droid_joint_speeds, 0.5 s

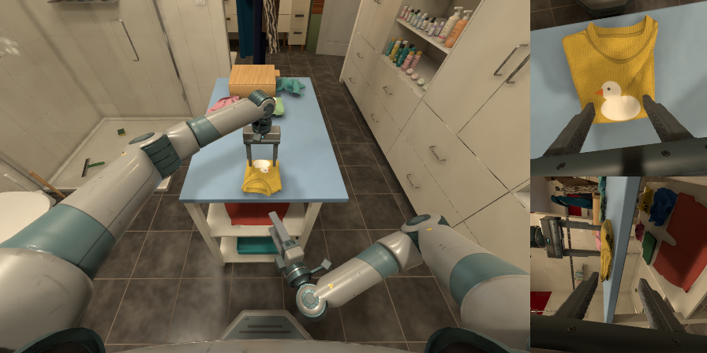R joints 46 28 -122 124 -53 -93 16, 454 -27 5, 92 35 -17, -18 0 -98, 70. L joints 70 8 -74 65 66 -93 54, 704 11 41, 0 0 -100, 0 100 0, 84. Torso joints 767. Base. Head 0 50. Camera 133 -1 638, 64 0 -77, 0 -100 0

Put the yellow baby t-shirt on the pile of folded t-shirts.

[0.00, 0.00, 0.00, 0.00, 0.00, 0.00, 0.00, 0.46, -0.02, 0.00, 0.00, -0.02, -0.02, 0.02, -0.01, 0.34, 0.000, 0.000, 0.000, 0.000, 0.00, 0.00]
